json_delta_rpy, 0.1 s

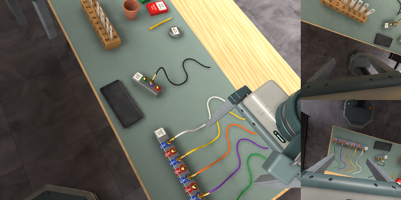R 605 -58 319, 0 0 -100, 0 100 0, 128. L 434 550 157, -2 -28 -96, 34 -90 26, 128. Camera 375 1 731, 33 26 -91, 80 -58 13

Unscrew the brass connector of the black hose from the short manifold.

{"left": {"position": {"x": 7.3, "y": -12.3, "z": -3.2}, "rotation": {"roll": 0.3, "pitch": 0.3, "yaw": -1.1}}}
